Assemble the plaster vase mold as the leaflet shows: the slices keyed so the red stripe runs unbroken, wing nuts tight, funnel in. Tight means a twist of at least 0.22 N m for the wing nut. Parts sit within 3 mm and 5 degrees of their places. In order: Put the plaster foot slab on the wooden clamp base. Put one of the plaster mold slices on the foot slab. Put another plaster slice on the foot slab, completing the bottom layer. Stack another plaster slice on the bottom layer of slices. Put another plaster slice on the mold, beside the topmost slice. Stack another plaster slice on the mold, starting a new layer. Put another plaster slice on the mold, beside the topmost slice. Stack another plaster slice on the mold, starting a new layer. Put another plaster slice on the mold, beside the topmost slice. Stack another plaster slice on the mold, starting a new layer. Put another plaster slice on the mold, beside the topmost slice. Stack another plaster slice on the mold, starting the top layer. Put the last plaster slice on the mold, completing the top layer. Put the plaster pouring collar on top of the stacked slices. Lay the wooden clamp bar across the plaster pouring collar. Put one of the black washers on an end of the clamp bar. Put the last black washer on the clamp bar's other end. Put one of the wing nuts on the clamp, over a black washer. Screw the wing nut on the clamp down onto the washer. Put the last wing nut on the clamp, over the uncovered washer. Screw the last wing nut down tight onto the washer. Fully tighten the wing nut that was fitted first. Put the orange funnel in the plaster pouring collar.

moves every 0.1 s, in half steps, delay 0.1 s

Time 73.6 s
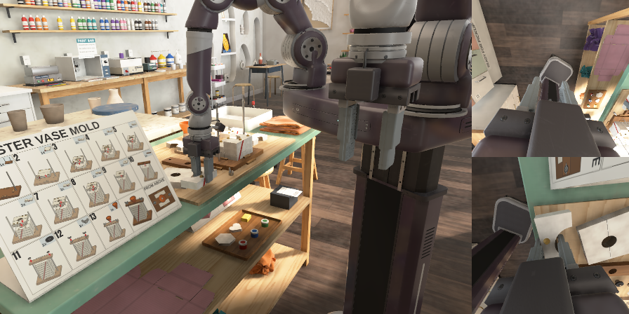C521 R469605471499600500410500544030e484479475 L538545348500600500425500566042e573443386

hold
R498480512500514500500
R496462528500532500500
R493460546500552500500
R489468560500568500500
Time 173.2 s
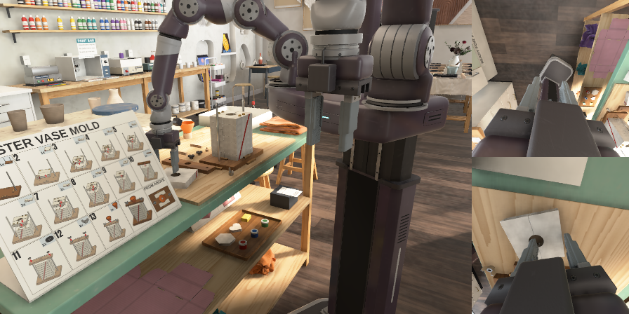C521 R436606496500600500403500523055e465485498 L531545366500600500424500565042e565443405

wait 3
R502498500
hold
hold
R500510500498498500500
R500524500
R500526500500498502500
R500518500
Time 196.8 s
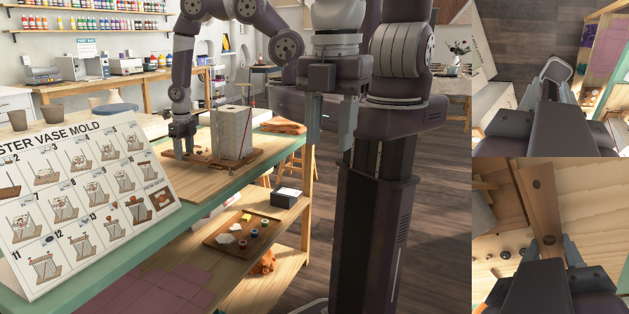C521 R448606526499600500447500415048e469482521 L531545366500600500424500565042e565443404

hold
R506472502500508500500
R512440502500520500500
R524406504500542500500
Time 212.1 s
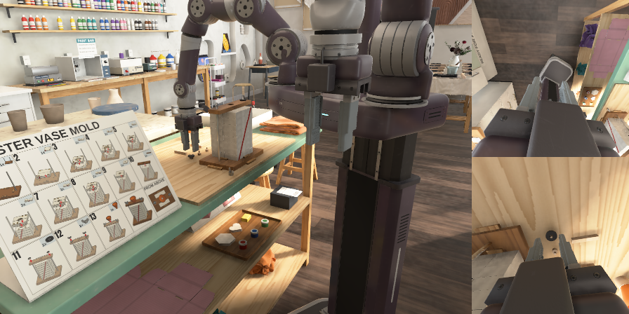C521 R451606546502600500415501553035e473484535 L530545366500600500424500565042e564442404

hold
hold
hold
hold
hold
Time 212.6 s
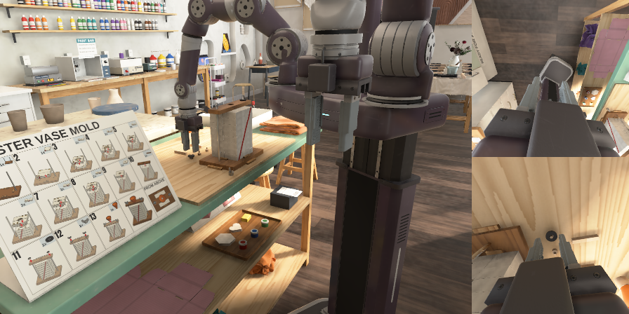C521 R451606546501600500415501553035e473483535 L531545366500600500424500565042e564442404

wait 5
R500512500502498502500
R498526500502498504500
R500528498e486522508 Le500502500
R500520500
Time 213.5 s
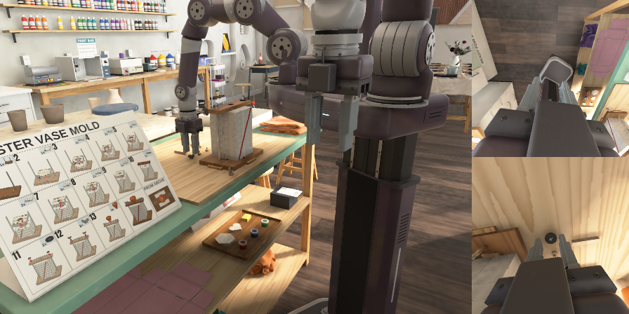C521 R450610546499600500415499552035e471487536 L531545366500600500424500565042e564442404

R502510500
hold
hold
R502498498500500502488
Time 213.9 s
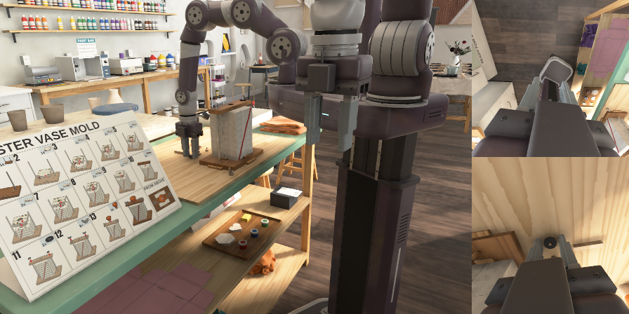C521 R450612546499600500415499552035e471488536 L531545366500600500424500565042e564442404

hold
hold
hold
R502496500
R502490500500500500496
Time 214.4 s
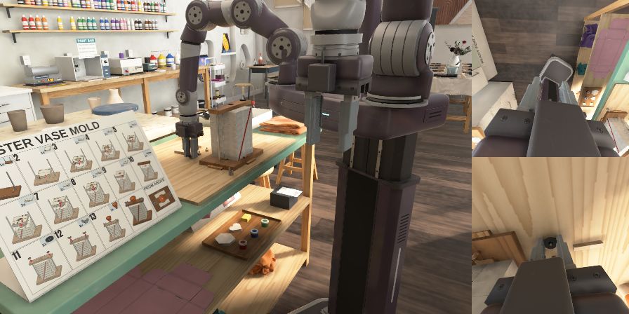C521 R450612546499600500415499552026e471488536 L531545366500600500424500565042e564442404

R502480500
R504464500
R504454498
R502466498
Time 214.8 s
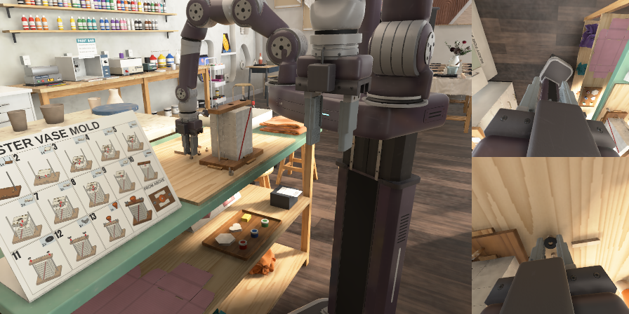C521 R450606546498600501415498552026e473482535 L531545366500600500424500565042e564442404

hold
hold
hold
hold
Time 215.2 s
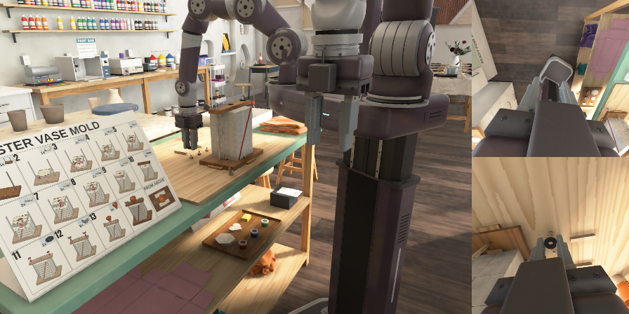C521 R450604546499600500415499552026e473481535 L531545366500600500424500565042e564442404

R504472496
R508440492
R514408484500498500500
R520388476
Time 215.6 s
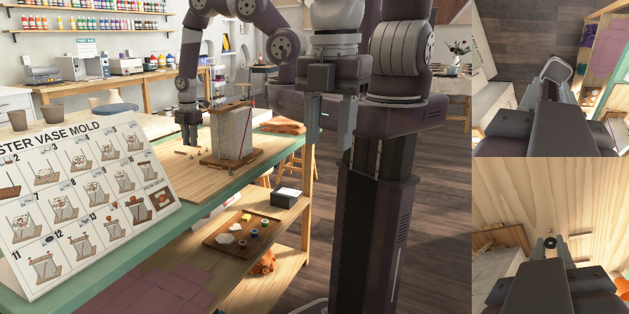C521 R451596545498600501415498552026e478471532 L530545366500600500424500565042e564442404

R531380469
R543382461
R553386457
R561394455
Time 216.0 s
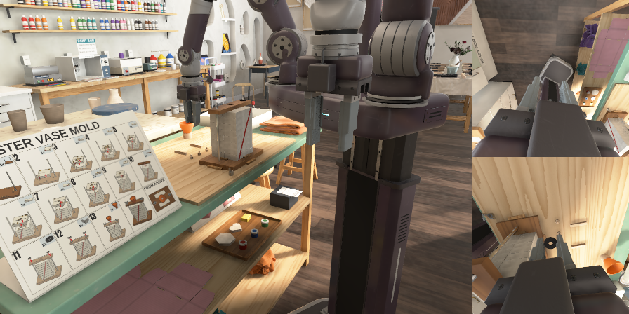C521 R458571538497600501414497552026e494451522 L531546366500600500424500565042e564442404

R573410453498502496500
R581432451
R573470459498500494500
R557502469
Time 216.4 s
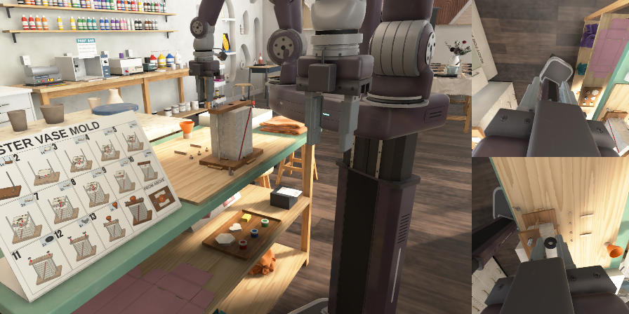C521 R473554528498600501415498552026e513440513 L531545366500600500424500565042e564442404

R532512483
hold
hold
hold
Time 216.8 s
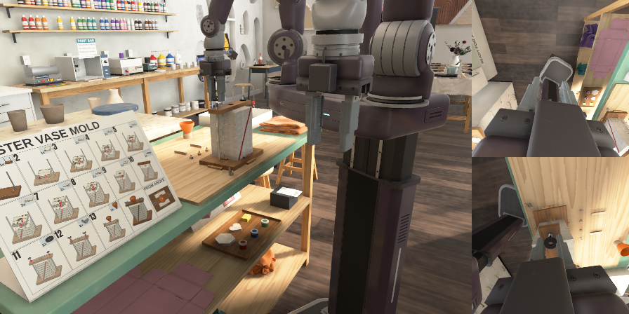C521 R478555525500600501415500552026e514440512 L531545366500600500424500565042e564442404

hold
hold
hold
hold
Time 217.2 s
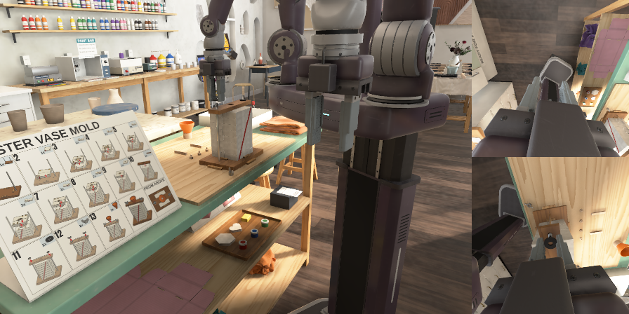C521 R478555525500600501415500552026e514440512 L531545366500600500424500565042e564442404

hold
hold
hold
R500500500
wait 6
R502504498498502500500
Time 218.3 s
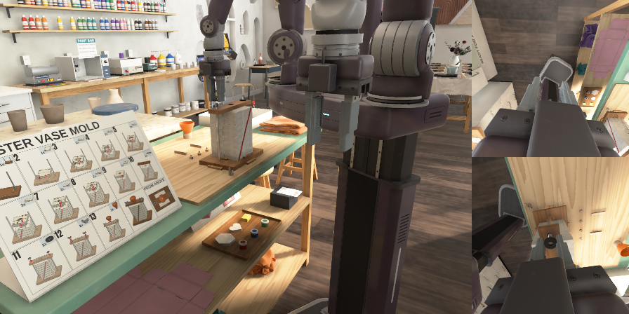C521 R478556525500600501415500552026e514440512 L531545366500600500424500565042e564442404

R502510498
R502512498500502502500
R500512498
hold
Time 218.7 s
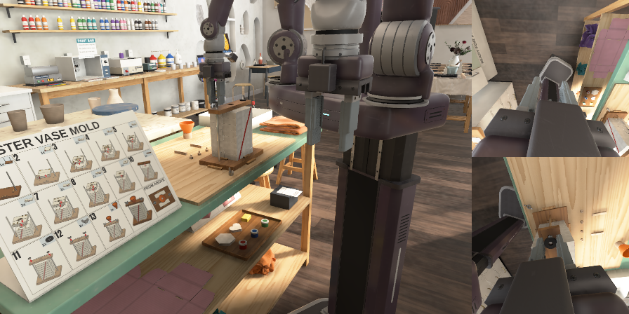C521 R478558525500600500415500553026e512441513 L531545366500600500424500565042e564442404

hold
hold
R502508500
R502518500
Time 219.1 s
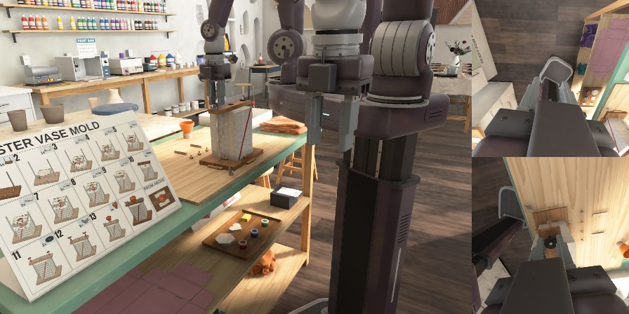C521 R478559525500600500415500553026e511441513 L531545366500600500424500565042e564442404

R502518500
R502514502500500500514
R502508500500500500505
R502500500
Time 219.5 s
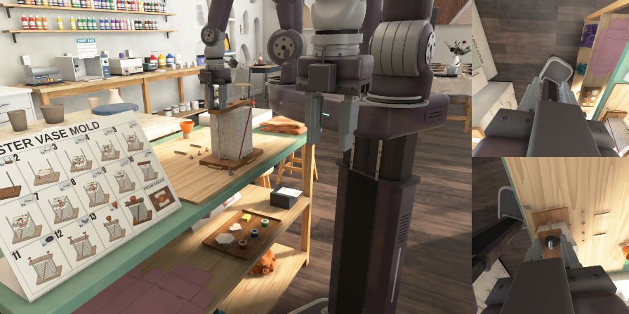C521 R478562525500600500415500553031e508443514 L531545366500600500424500565042e564442404

R502484500
R502468500
R502454500
R502448504500502500500
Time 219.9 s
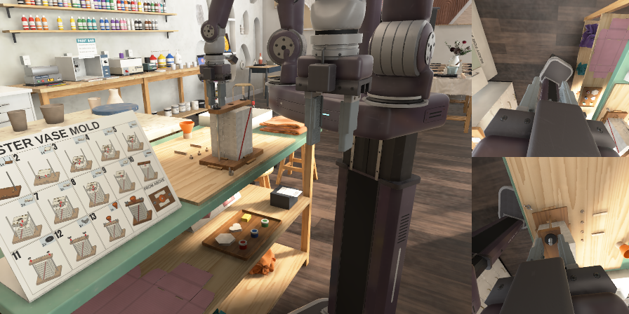C521 R478556525499600500415499553031e514440512 L531545366500600500424500565042e564442404

R504454524498512500500
R507468550498526500495
R513492584500542498500
R516514608500554498500
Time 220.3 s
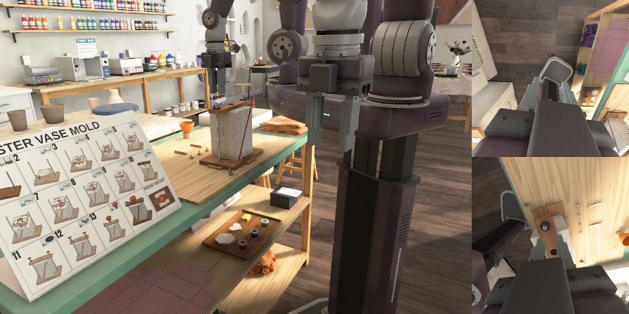C521 R480550535499600499426500568026e518439514 L531546365500600501424500565042e564442404

R518530618500560498500
R520536618502562498500
R522538618504562498500
R524542616504562498500
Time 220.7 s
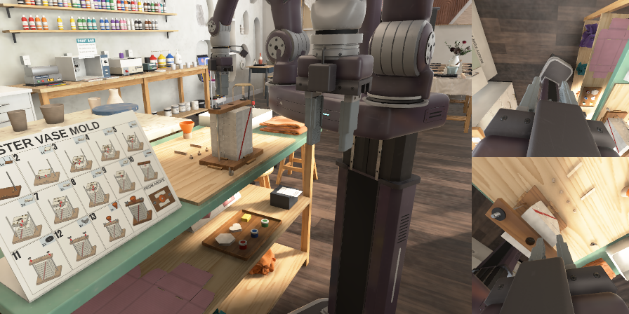C521 R483557560500600498463502593026e512444530 L531545366500600501424500565042e564442404

R526552610504562498500
R530562605504564498500
R532568599504564498500
R534572595502562498500
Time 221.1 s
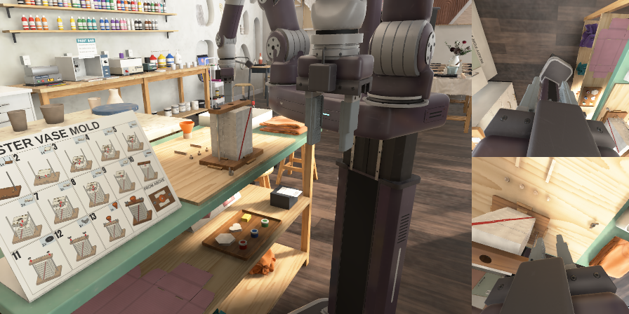C521 R489569583500600498508501600026e509456549 L531545366500600501424500565042e564442404

R536576593502562500500
R536578593504562500500
R534578591504562498500
R534580589504562498500
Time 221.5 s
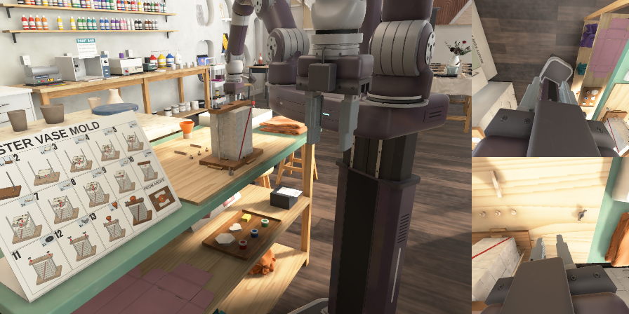C521 R496586603500600498551502586026e511472566 L531545366500600501424500565042e564442404

R532582585504558498500
R529582577504552500500
R521572554504540500500
R513556532504524500500
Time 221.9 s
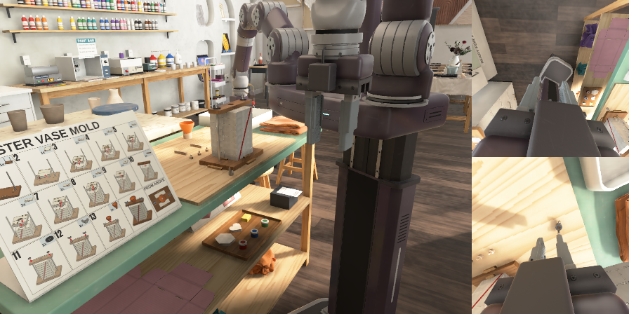C521 R501603618500600498579501561026e514492577 L531545366500600500424500565042e564442404

R508532512502512500500
R504510502502504500500
hold
hold
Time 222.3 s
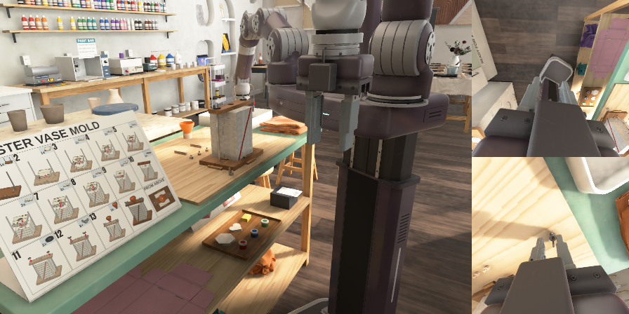C521 R502607620500600499582500557026e514496578 L531545366500600500424500565042e564442404

hold
hold
R498498498
hold
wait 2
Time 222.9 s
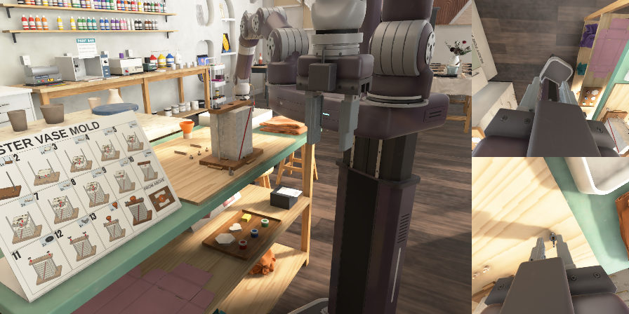C521 R502607620500600499582500557026e514496578 L531545366500600500424500565042e564442404

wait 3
R506514500502510502500
R512528502502516502500
R510530500502512500500
R504524498
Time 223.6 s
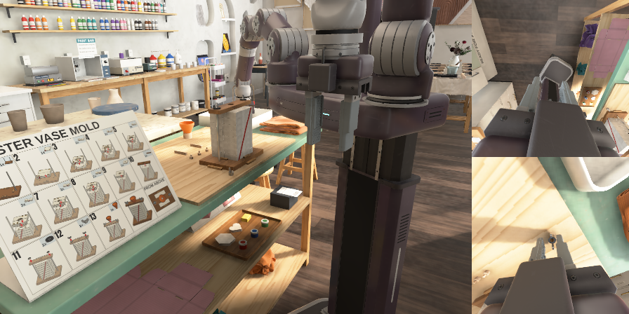C521 R503611621499600500586500551026e515500579 L531545366500600500424500565042e564442404

R500512498
R500502498
hold
R500498498500500500484
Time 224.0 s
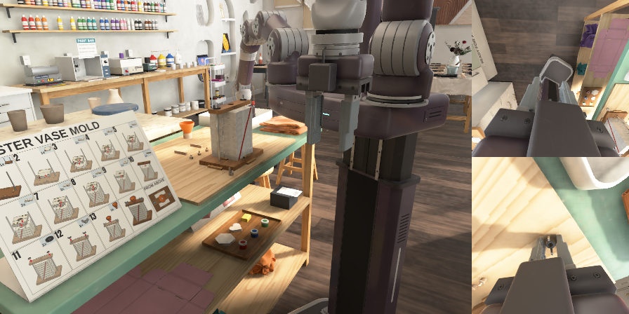C521 R503614621500600501586500550026e515501579 L531545366500600500424500565042e564442404

hold
hold
hold
R500496498500500500493
R500490498
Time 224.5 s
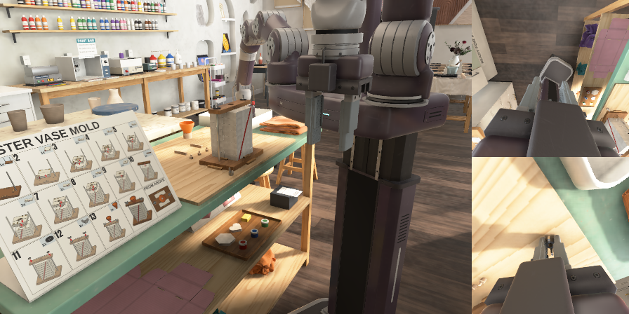C521 R503614621500600500586500550016e515501579 L531545366500600500424500565042e564442404

R502480500
R502464498
R500454498
R500466498
